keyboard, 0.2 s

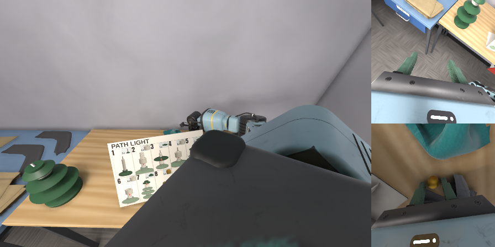R 53 622 593, 0 100 1, 25 -1 97, 40. L -600 359 -267, -31 70 64, 90 -1 44, 75. Base. Head -52 37. Camera 1447, 0 61 80, 100 0 0

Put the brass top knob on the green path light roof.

R> f4
